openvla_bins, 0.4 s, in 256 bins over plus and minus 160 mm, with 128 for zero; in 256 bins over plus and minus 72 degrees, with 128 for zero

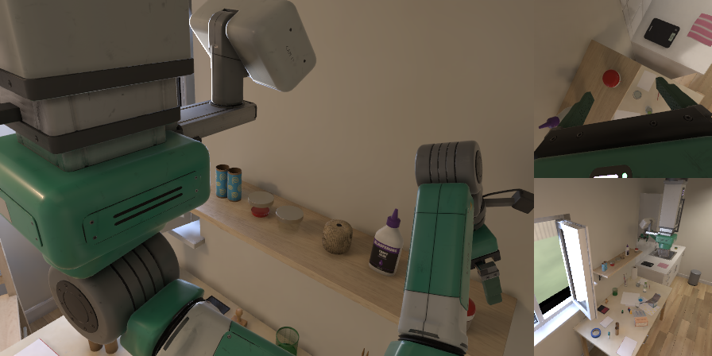R 349 151 630, 44 74 51, 4 55 -83, 110. Base. Camera 606, 5 -89 -45

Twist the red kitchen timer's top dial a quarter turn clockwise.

128 128 128 128 128 128 254 128 117 128
